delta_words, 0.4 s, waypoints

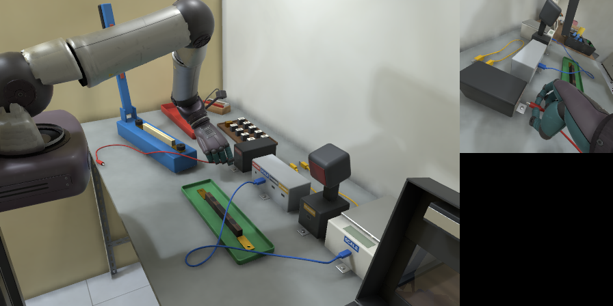R -11 552 1008, 28 95 14, 47 -1 -88, 0, tips 18 37 106, 19 57 108, 7 46 61, -10 44 55, -22 42 50. Base. Camera 583, 0 46 89, 100 0 0

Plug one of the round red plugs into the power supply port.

R right 0 tipaway 0t500509495i502489493m500500501r500500501l501499501 B500500501
